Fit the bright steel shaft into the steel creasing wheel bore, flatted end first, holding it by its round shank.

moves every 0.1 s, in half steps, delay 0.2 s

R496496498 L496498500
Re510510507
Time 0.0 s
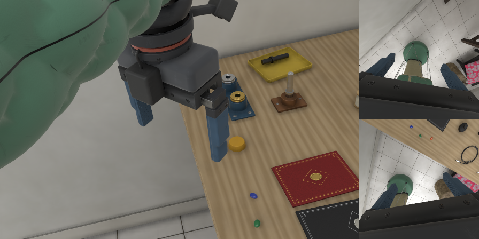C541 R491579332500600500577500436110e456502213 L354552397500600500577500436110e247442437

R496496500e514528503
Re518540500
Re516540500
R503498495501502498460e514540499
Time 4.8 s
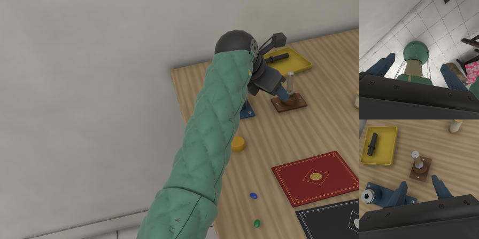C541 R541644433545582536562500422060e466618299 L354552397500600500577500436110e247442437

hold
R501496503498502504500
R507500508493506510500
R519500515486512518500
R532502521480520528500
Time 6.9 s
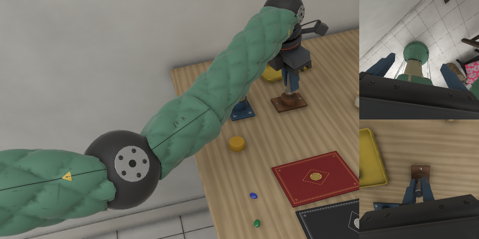C541 R553646440516598508541500409014e464597338 L354552397500600500577500436110e247442437

R496478500
R496466498
R496458498
R496466498
R496478500
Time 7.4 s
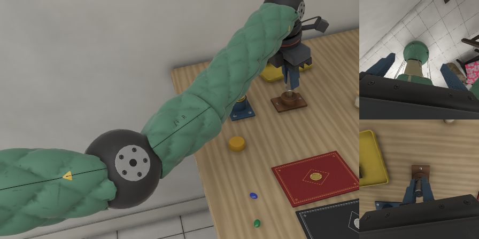C541 R553643440516598508541500409014e464596337 L354552397500600500577500436110e247442437

hold
hold
R496494498
R496486500500494500500
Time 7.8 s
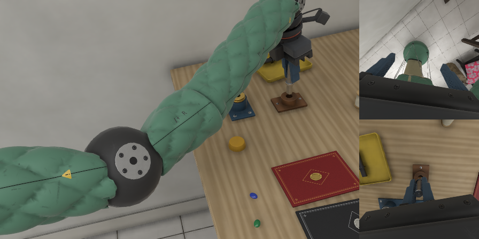C541 R553640440516598508541500409014e465595337 L354552397500600500577500436110e247442437

R493472501500478500500
R482460508500456500500
R463454519500432500500
R447460531500416500500e499484515
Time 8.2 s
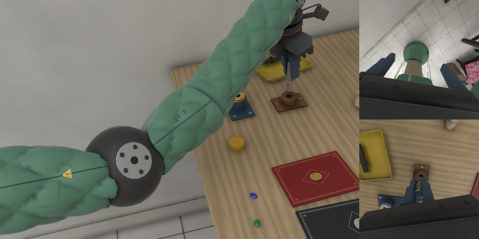C541 R553637441515598509551500414014e465594337 L354552397500600500577500436110e247442437

R438476535500410500500e497486519
R435490538500408500500
R433496537500408500500
R435496538500408500500
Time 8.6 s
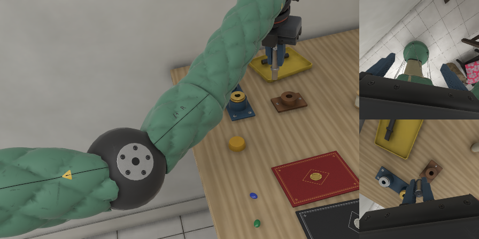C541 R542631447508598516591500458014e466594335 L354552397500600500577500436110e247442437

R436494536500408500500
R435494533500406500500
R436494531500406500500
R435496533500410500500
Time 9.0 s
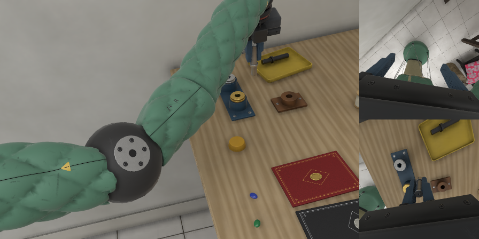C541 R529631455496598517597500523014e465594338 L354552397500600500577500436110e247442437

R434500535500416500500
R443506531500432500500
R464512517500458500500
R481512506500478500500
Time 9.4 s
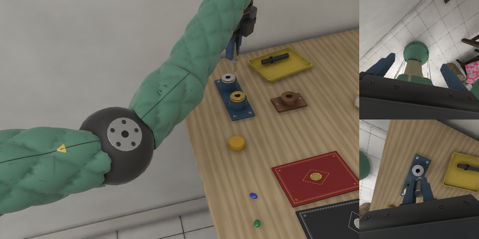C541 R516632462487598511565500576014e462592345 L354552397500600500577500436110e247442437

R493508501
hold
hold
hold
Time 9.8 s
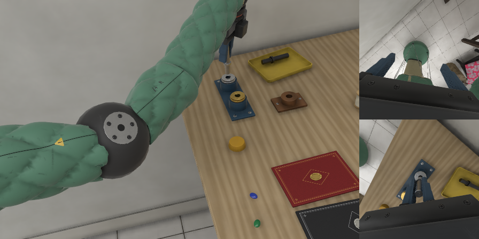C541 R513635464485598509553500585014e460592348 L354552397500600500577500436110e247442437

R496502498
R496508498
R496512498
R496508498
R496506498
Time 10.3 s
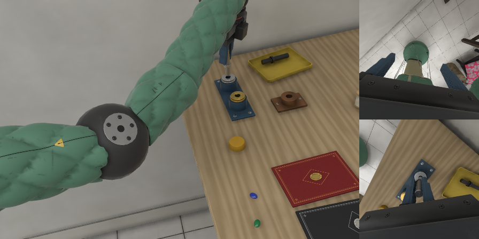C541 R513636464485598509553500585014e460592348 L354552397500600500577500436110e247442437

R496504498501496498500
R496504498501490498500
R496504498500486500500
R498500499500488500500
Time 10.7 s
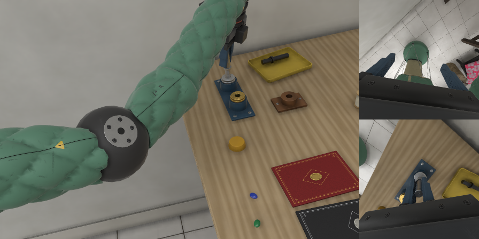C541 R513638464486599509551500586014e459593348 L354552397500600500577500436110e247442437

hold
R496496498
hold
hold
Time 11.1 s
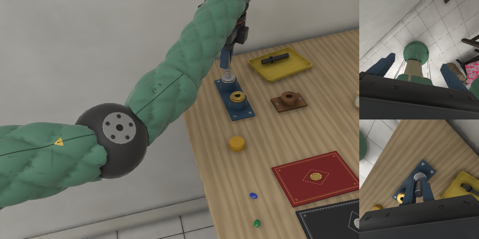C541 R513639464485599508545500589014e459593349 L354552397500600500577500436110e247442437

hold
R496504498
R496514498e490490524
R496520498
R498518499
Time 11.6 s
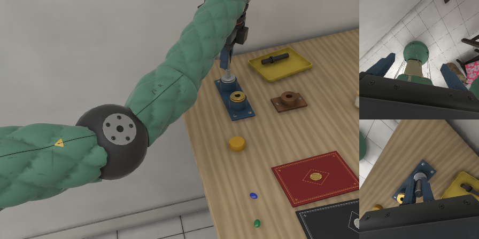C541 R513640464485599508545500589014e459593349 L354552397500600500577500436110e247442437

R496516498
R496512498
R496504498
hold
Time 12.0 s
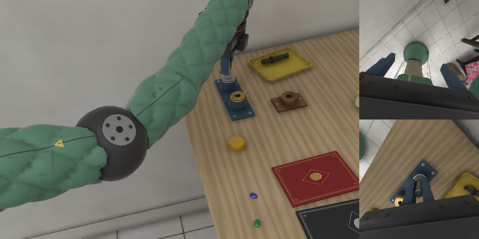C541 R513645464485598508545500589014e458594349 L354552397500600500577500436110e247442437

hold
hold
R496502498500500500518
hold
hold
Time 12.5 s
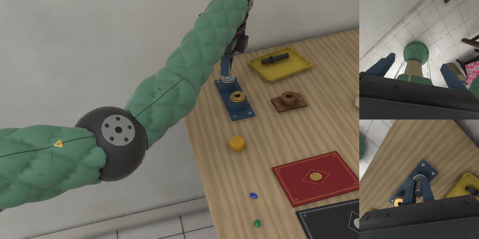C541 R513646464485598508545500589014e458594349 L354552397500600500577500436110e247442437

hold
hold
hold
R499480497500500500523
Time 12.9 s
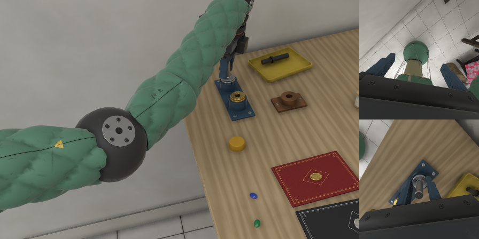C541 R513647464485598508545500589032e458595349 L354552397500600500577500436110e247442437

R502458496
R506436494
R506422492
R506420492
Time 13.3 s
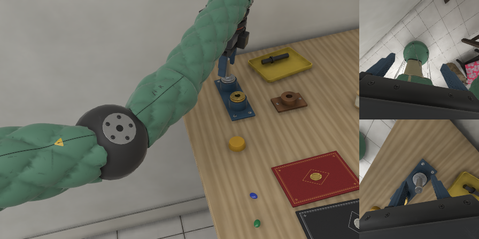C541 R514641464485598508545500589055e459593349 L354552397500600500577500436110e247442437

R506428494
R502450496
R498476499
hold
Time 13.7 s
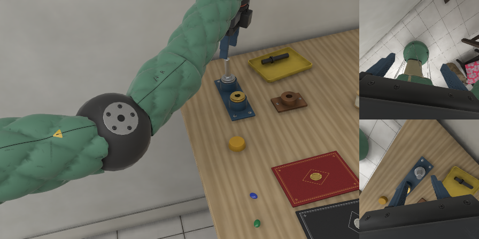C541 R516627462485598508545500589055e461587348 L354552397500600500577500436110e247442437

hold
hold
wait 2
R495494497
hold
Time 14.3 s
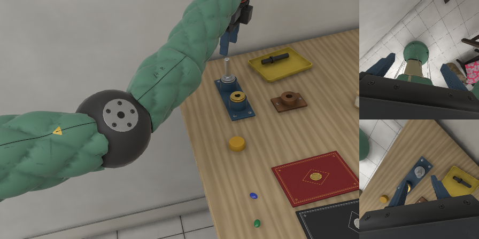C541 R516625463485598508545500589055e462586348 L354552397500600500577500436110e247442437

hold
hold
hold
hold
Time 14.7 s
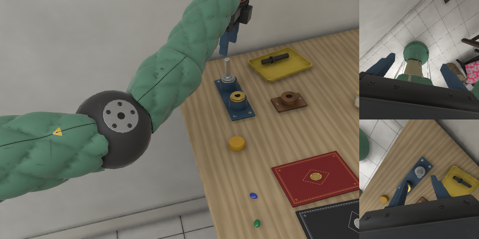C541 R516625462485598508545500589055e462586348 L354552397500600500577500436110e247442437

hold
hold
hold
hold
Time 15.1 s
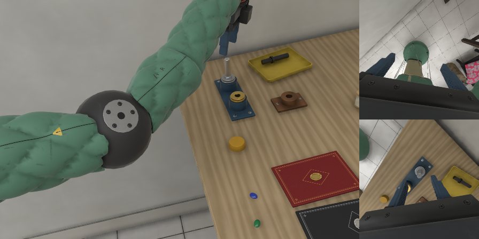C541 R516625462485598508545500589055e462586348 L354552397500600500577500436110e247442437

hold
hold
hold
hold
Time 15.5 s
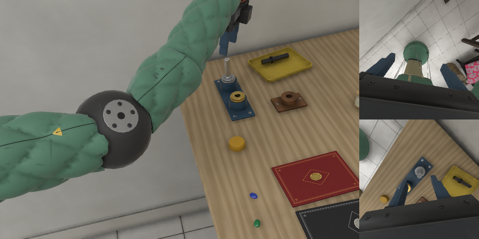C541 R516625462485598508545500589055e462586348 L354552397500600500577500436110e247442437

done
